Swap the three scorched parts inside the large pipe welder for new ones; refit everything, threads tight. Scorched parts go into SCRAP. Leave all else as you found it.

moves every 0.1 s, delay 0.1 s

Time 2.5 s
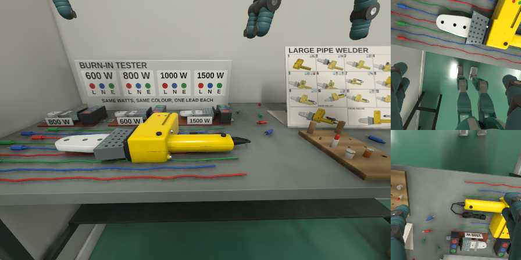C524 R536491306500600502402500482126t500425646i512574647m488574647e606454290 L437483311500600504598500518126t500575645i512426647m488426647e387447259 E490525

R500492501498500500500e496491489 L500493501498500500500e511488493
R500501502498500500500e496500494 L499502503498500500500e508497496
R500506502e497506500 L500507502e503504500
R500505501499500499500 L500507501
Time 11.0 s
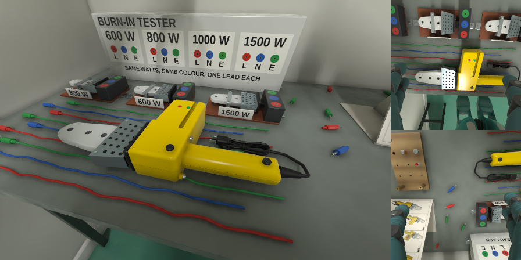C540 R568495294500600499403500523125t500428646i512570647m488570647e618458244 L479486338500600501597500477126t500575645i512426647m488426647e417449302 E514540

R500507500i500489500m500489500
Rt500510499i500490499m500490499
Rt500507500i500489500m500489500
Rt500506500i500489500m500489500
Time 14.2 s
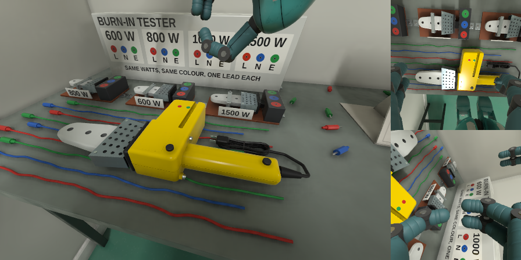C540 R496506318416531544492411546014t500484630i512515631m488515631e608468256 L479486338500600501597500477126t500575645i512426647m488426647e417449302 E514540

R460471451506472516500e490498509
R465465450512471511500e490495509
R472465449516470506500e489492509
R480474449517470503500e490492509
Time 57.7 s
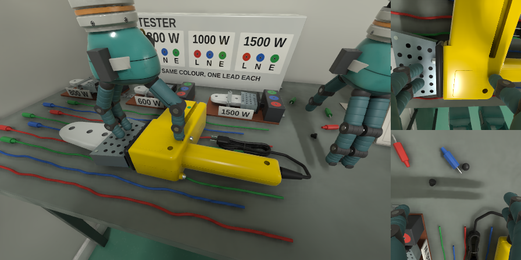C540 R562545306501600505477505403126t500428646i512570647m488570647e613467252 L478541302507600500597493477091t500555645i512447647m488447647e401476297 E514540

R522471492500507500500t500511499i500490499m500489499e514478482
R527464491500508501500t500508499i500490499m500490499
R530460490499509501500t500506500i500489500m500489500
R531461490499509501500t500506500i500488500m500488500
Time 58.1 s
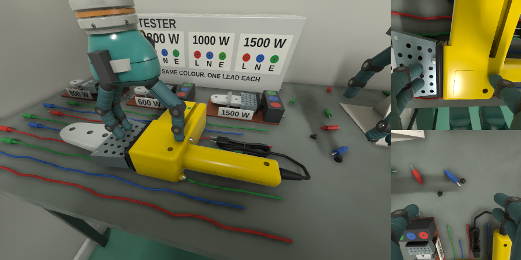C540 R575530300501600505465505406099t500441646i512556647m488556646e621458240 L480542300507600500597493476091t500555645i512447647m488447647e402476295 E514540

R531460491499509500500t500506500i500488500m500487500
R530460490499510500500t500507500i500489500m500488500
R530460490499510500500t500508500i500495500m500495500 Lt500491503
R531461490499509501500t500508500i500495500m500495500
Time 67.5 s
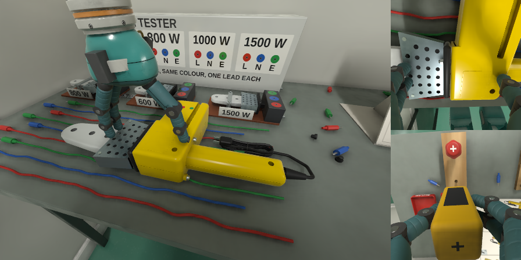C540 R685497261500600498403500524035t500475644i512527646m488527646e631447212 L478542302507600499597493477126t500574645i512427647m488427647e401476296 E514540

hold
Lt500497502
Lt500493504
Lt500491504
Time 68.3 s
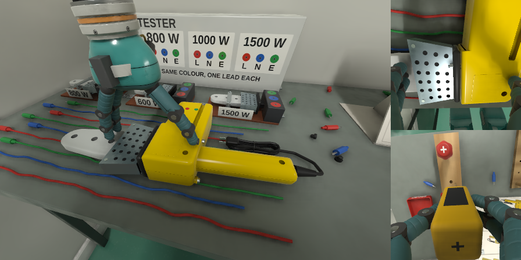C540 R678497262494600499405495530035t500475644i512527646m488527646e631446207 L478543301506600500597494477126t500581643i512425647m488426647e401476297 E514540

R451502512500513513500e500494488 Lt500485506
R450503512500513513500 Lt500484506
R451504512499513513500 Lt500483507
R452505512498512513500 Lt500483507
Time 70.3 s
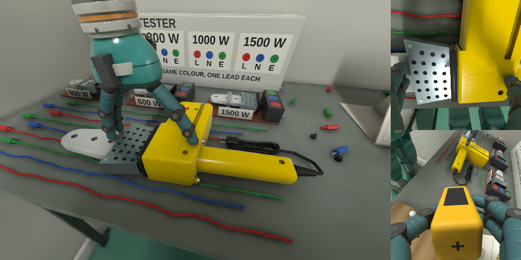C540 R598517280416552513494467594035t500475644i512527646m488527646e632455207 L479542301507600499597493476126t500577645i512425647m488426647e401476297 E514540

R461518509492506513500 L494512499501500508500
R456519510493505511500 Lt500476507
R454520511493504511500
R454520511493503511500
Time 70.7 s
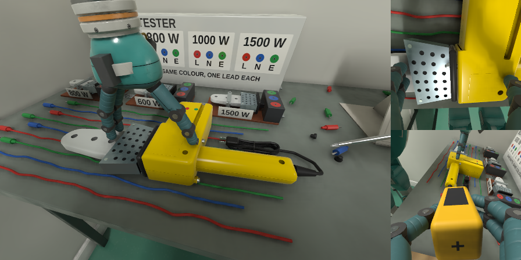C540 R581525284409539515506477597035t500475644i512527646m488527646e632464213 L479542301507600500597493476126t500576645i512425647m488426647e401476297 E514540

R454520511493503510500
R453520510492503510500 Lt500476507
R453520510492503511500
R455520510493503510500
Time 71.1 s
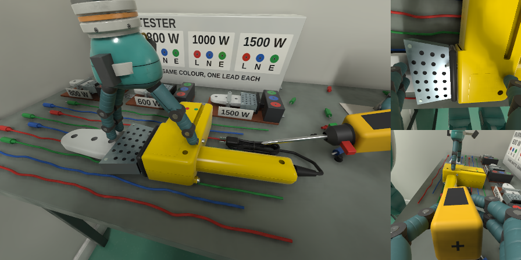C540 R561533288405526515513491599035t500475644i512527646m488527646e629476222 L479542301507600500597493476126t500576645i512425647m488426647e401476297 E514540

R462517509494502508500 L498511499t500475507
R471513507495501507500 L503509500
R483508504497501504500 L507508500
R494503502 L509508501t500480505
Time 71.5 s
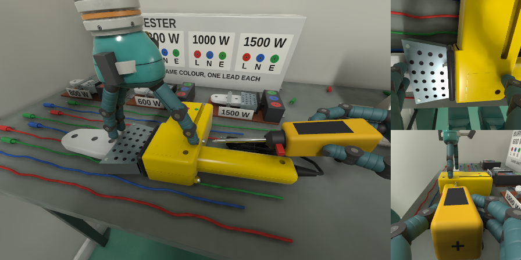C540 R545540292403515516517501599035t500475644i512527646m488527646e625486228 L481541301507600499597493476125t500568648i512425647m488426647e404477298 E514540

L511508502t500485504
L512508503t500491503
L513507503t500497501
L513505503t500505499i500502500m500502500
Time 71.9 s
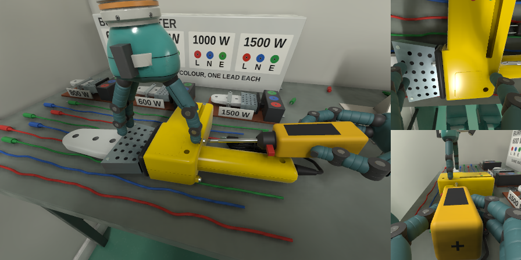C540 R545540292403515517517501599035t500475644i512527646m488527646e625486228 L486540301506600499597494475113t500556651i512425647m488426647e409477301 E514540

L511498502t500505495i500511500m500510500
L509489501t500506494i500512500m500511500
L512483500501494503500i500511499m500510499
L515485499500487502500t500497497i500510499m500510499
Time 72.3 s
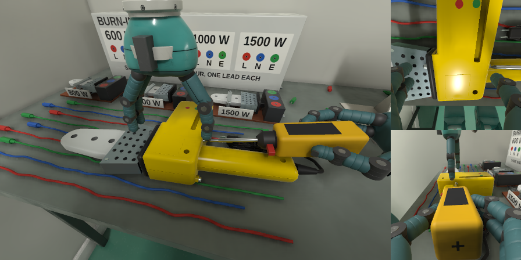C540 R545540292403515516517501599035t500475644i512527646m488527646e625485228 L490536302501600500597499477106t500559647i512437647m488436647e416475303 E514540

L519489499500483501500t500495499i500511500m500511500
L522490499500482501500t500494500i500512500m500512500
L522491499500481501500t500494500i500511500m500511500
L520493499500481500500t500494500i500505500m500505500
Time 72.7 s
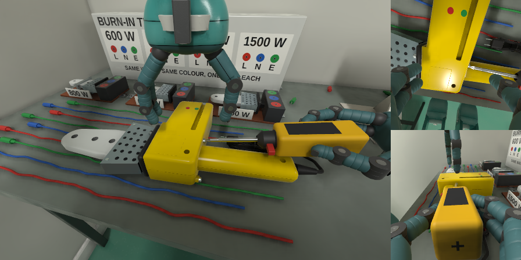C540 R545540292403515516517501599035t500475644i512527646m488527646e625485228 L499531301500600500600500503088t500554646i512449647m488449647e426473305 E514540

L517495500500481500500t500494500i500504500m500505500
L513498501499481500500t500503500m500502500
L511500501499481500500t500490500i500513499m500513499
L510501501500482500500t500498500i500501500m500501500
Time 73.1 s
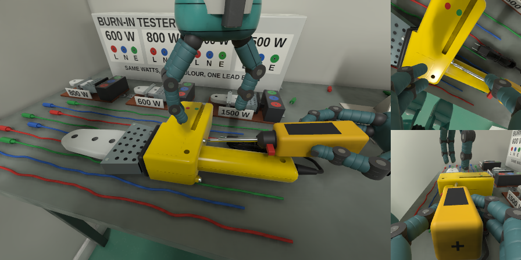C540 R545540292403515516517501599035t500475644i512527646m488527646e625485228 L506529302500600500594500535077t500550646i512456647m488456647e432474305 E514540

L510500501500482500500t500493500i500504500m500504500e509498501
L509501500500481500500t500501499i500495500m500495500
L509501499500481500500
L509501499500481500500t500501500
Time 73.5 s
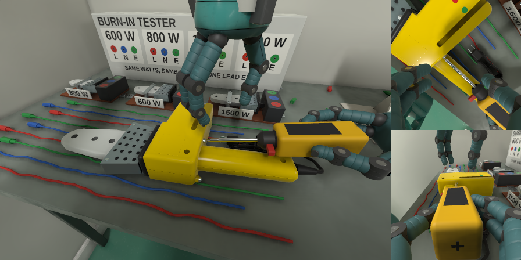C540 R545540292403515517517501599035t500475644i512527646m488527646e625485228 L510529302500600500582500558071t500545645i512458646m488458646e437473306 E514540

L509500499500481500500
L508501499500482500500
L509501497500482500500
Rt500539480i500465484m500464484 L509501496500481500500
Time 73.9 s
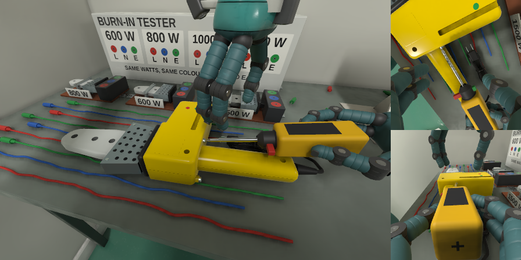C540 R545540292403515517517501599035t500475644i512527646m488527646e625485228 L514529301500600500562500578074t500546646i512455646m488455646e441474305 E514540

L507500498500487500500
L503500499500495500500
hold
hold
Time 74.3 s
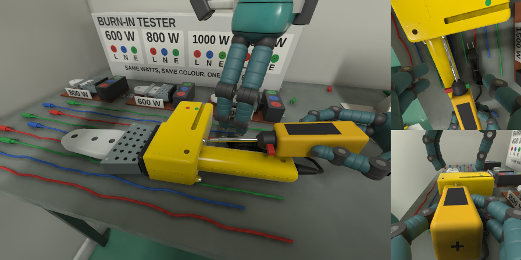C540 R545540292403515516517501599035t500475644i512527646m488527646e625485228 L517528300500600500549500587074t500546646i512455646m488455646e442474305 E514540

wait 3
R499499499
hold
hold
L507500497500492500500
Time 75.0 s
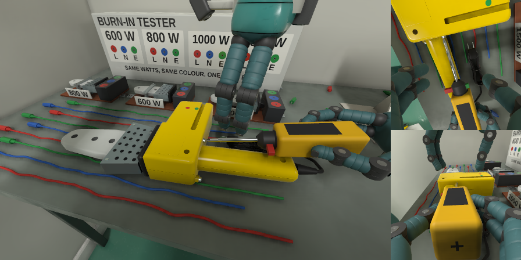C540 R545540292403515517517501599035t500475644i512527646m488527646e625485228 L516529300500600500549500587074t500546646i512455646m488455646e442474305 E514540

L514500494500484500500
L517500492500481500500
L516500492500482500500
L513500493500486500500
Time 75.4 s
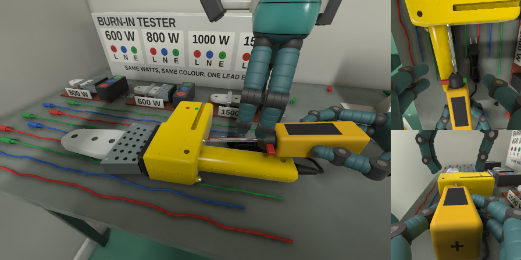C540 R545540292403515517517501599035t500475644i512527646m488527646e625485228 L523529297500600500525500597074t500546646i512455646m488455646e449475304 E514540

L508500496500490500500
L504500498500495500500
hold
hold
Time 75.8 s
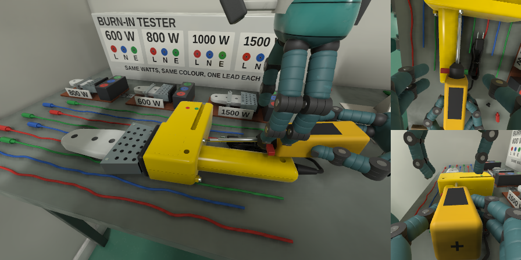C540 R545540292403515517517501599035t500475644i512527646m488527646e625485228 L526529296500600500516500599074t500546646i512455646m488455646e452475304 E514540

hold
L497510500
L495519501
L495522501
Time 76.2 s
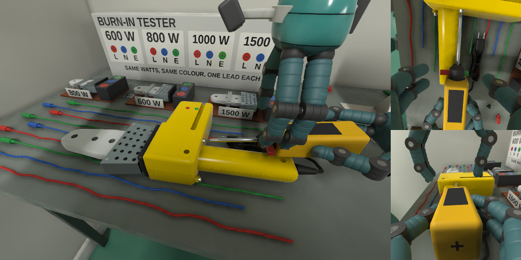C540 R545540292403515517517501599035t500475644i512527646m488527646e625485228 L524533296500600500516500599074t500546646i512455646m488455646e450478304 E514540

L496519502
L497514503
L499509504
L501504506
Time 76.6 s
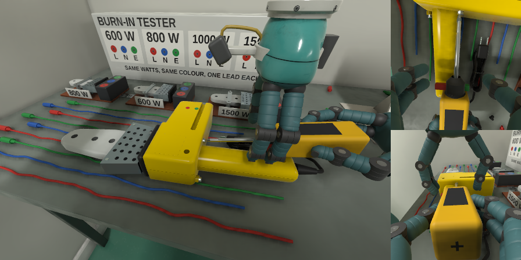C540 R545540292403515517517501599035t500475644i512527646m488527646e625485228 L523539298500600500516500599074t500546646i512455646m488455646e449481303 E514540

L502501507
L502500507
L501499507
L501499508500500500500
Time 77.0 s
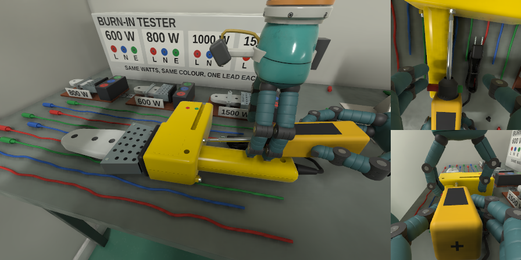C540 R545540292403515517517501599035t500475644i512527646m488527646e625485228 L524539301500600500516500599076t500546646i512455646m488451646e450481303 E514540

L501500508m500505501
L501500506m500507501
hold
hold
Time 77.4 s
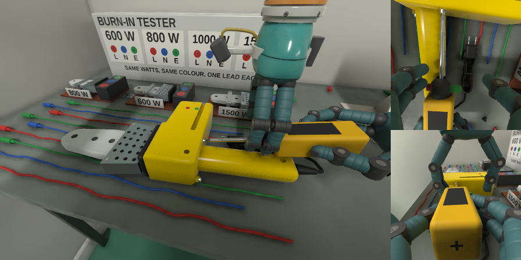C540 R545540292403516517517501599035t500475644i512527646m488527646e625485228 L524539303500600500516500599075t500546646i512455646m488452647e450480303 E514540

Lm500506500
L500500499m500507500
L499500495
L498500490m500507500
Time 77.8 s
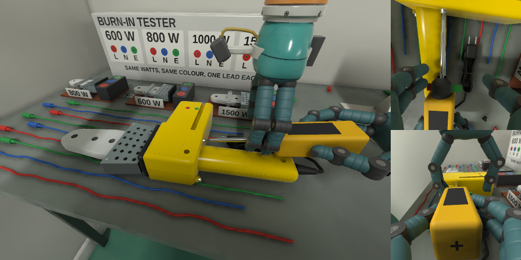C540 R545540292403515517517501599035t500475644i512527646m488527646e625485228 L524539301500600500516500599073t500546646i512455646m488456647e450480303 E514540

L498499488
L498497488m500501500
L499490492m500497500
L499481495
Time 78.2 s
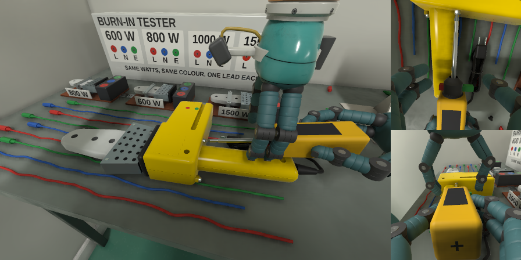C540 R545540292403515517517501599035t500475644i512526646m488527646e625485228 L523537297500600500516500599072t500546646i512455646m488458647e449480304 E514540

L500478498
L500481499m500498500
L500488500
hold
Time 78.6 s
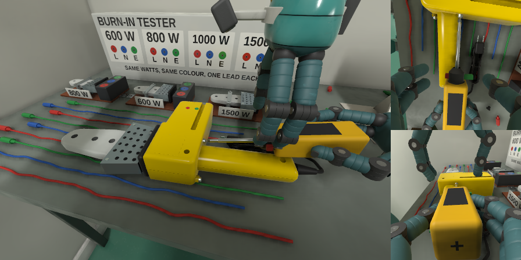C540 R545540292403515517517501599035t500475644i512526646m488527646e625485228 L523529297500600500516500599074t500546646i512455646m488455647e449476304 E514540

hold
hold
R499502501500499502500 L486500505501501500500t500494494i500509489m500508490
R498504502501499502500 L472499510503501499500t500489488i500513484m500512485
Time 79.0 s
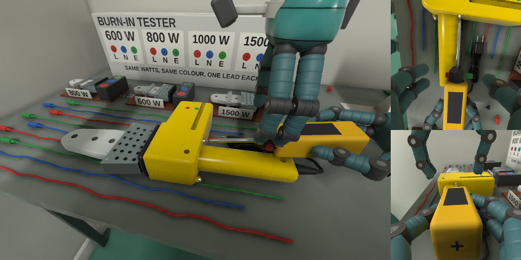C540 R545540292402514516516501599035t500475644i512526646m488527646e624486228 L521529298500600501517499599070t500545645i512458645m488457645e447475305 E514540

R497503502 L461499515505501498500t500488485i500512486m500512485
L454499517507502498500t500490488i500510492m500510491
R498500500500500501500 L452499518508503498500t500493494i500510498m500510497
L452499518509503498500i500512500m500510499
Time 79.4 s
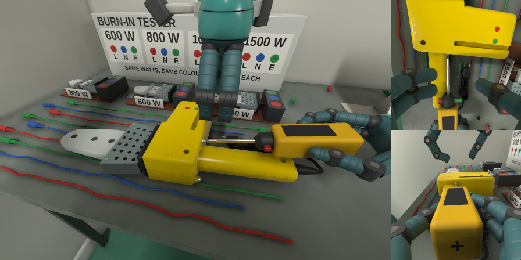C540 R544541292402513516516501599035t500475644i512526646m488527646e624487229 L500529306504599512520487597038t500529629i512475631m488474631e426474305 E514540

L452501518509503499500t500497500i500505500m500505500
L453505518509502499500t500495500i500505500m500505500
L455513517508502499500t500492500i500503500m500505500
L458519515506502499500t500495500
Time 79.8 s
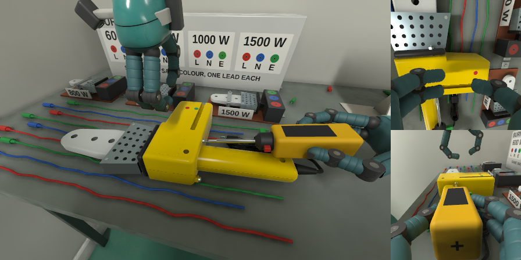C540 R544541292402513516516501599035t500475644i512526646m488527646e624488229 L479533314506597525523474594026t500524629i512481631m488480631e404473298 E514540

L466518512504501499500t500496500
Rt500538481i500464483 L476514509503501500500t500497500m500501500
L488507505t500500499i500502499m500502499
L496502501t500495497i500505498m500505498
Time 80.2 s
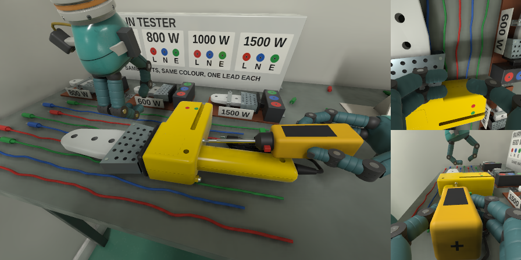C540 R544541292402513516516501599035t500474644i512526646m488526646e624488229 L471537317507596528524471593022t500521629i512482631m488483630e393474292 E514540

Lt500499499i500501499m500501499
Lt500498501i500499501m500499501
R500499500 L501500499500499500500t500500502m500497501
R503499499 L505500496500497499500i500498501
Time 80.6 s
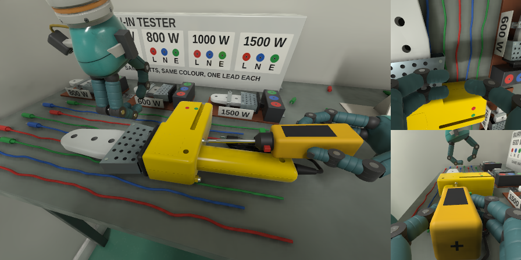C540 R544541292402513516516501599035t500474645i512526646m488526646e624488229 L471538317507596528524471593019t500519629i512483631m488483630e393474292 E514540

R507499499500499500500 L510500493500495499500
R511499502500498500500 L511500492500495500500
R512499506500496500500 L509500493500496501500
R510499507500495500500
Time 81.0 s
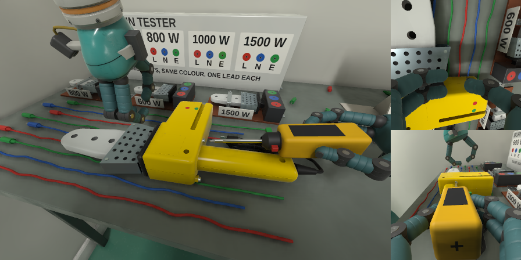C540 R549541293402513512512501599035t500474645i512526646m488526646e623487230 L475538314505596529517471594020t500519630i512482631m488482630e398476295 E514540

R509499507500496500500 L501500499500499500500e502497501
R506499504500498500500
hold
hold
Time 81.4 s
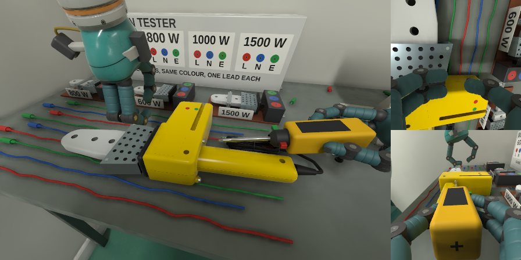C540 R551541295401513509509501600035t500474645i512526646m488526646e622487232 L475538314505596529517471594020t500519630i512482631m488482630e398475295 E514540

hold
L500507501
L500514501
L500515500
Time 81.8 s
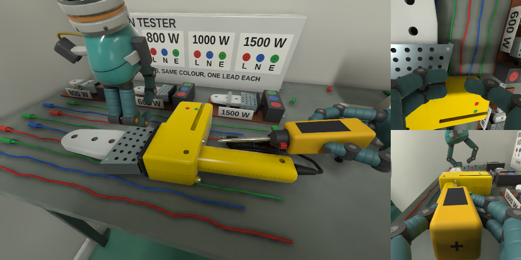C540 R551541295401513509509501600035t500474645i512526646m488526646e622487232 L475541314505596529517471594020t500519630i512482631m488482630e398477295 E514540

L500512500
L500510500
L500509500
L501509499
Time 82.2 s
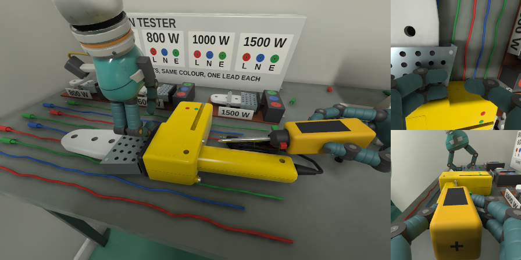C540 R551541295401513509509501600035t500474645i512526646m488526646e622487232 L475545314505596529517471594020t500519630i512482631m488483630e398480294 E514540

L502510499
L502512499m500497503
L503514500501499500500
Lm500494507
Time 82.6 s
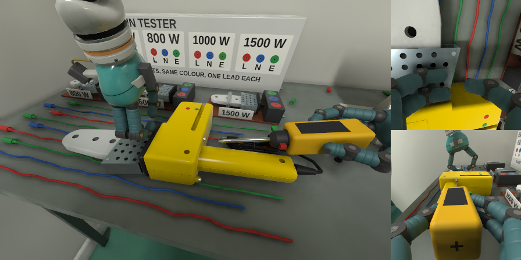C540 R553542293401513509509501600035t500474645i512526646m488526646e623488231 L477547312506596528517472594017t500519630i512482631m488489624e400481293 E514540

L502512501m500491509
Lm500489511
Lm500487512
R500498502 L501512502502499501500m500486512
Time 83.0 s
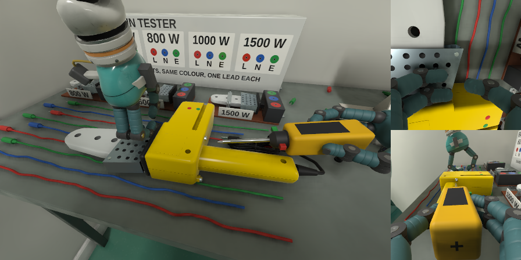C540 R553542293401513509509501600035t500474645i512526646m488526646e623488231 L477547312507596527517472594017t500519630i512482631m488489626e400481293 E514540

R497497502 Lm500484512
R494495502 Lm500483512
R493494502 Lm500482512
R494495502500501499500 Lm500481512
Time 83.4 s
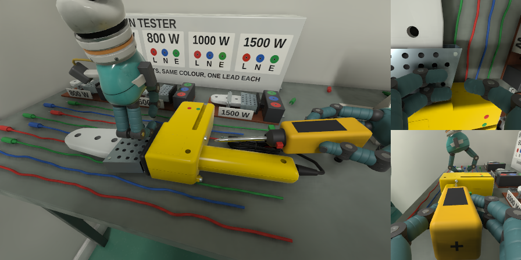C540 R550540293401514509510501600035t500474645i512526646m488526646e623487231 L477547313507596527517472595017t500519630i512482631m488488628e400481293 E514540

R496497502 Lm500480512
R499498502 Lm500479512
Lm500478511
hold
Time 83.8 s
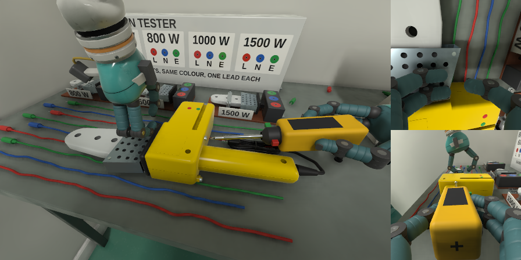C540 R549540294402514510510501599035t500474645i512526646m488526646e624487231 L478546313507596527517472595018t500519630i512482631m488486630e400481293 E514540

Lm500477510
hold
R501498502 Lm500476510
Lm500476510
R501499502 Lm500475510
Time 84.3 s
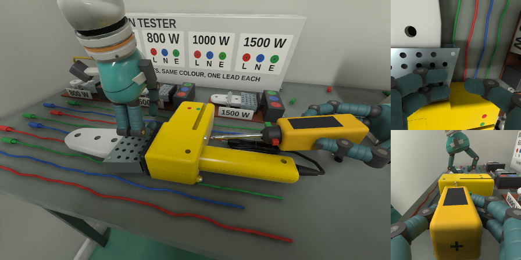C540 R548539295401514510510501600035t500474645i512526646m488526646e622486233 L476546315507596527516472595018t500519630i512482631m488485630e398481294 E514540

hold
Lm500475509
Lm500474509
hold
R500500500 Lm500474509
hold
R501500500
